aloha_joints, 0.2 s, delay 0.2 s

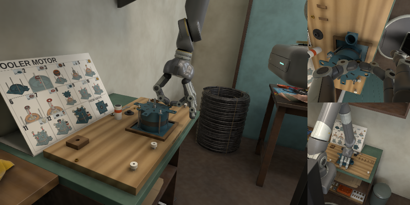R joints 6 36 -11 133 65 19 91, 462 -75 117, 15 12 -98, -99 -1 -15, 2, tips 0 -15 159, 30 95 176, 0 11 160, -30 95 176. Torso joints 884. Camera 305 635 379, 28 -90 -34, -95 -32 6
[0.113, 0.622, -0.189, 2.314, 1.132, 0.327, 1.596, 0.02, 0.000, -0.015, 0.159, 0.030, 0.095, 0.176, 0.000, 0.011, 0.160, -0.030, 0.095, 0.176, 0.884]

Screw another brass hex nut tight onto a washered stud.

[-0.044, 0.651, -0.351, 2.313, 1.235, 0.422, 2.207, 0.00, 0.000, -0.006, 0.153, 0.030, 0.095, 0.176, 0.000, -0.003, 0.152, -0.030, 0.095, 0.176, 0.884]
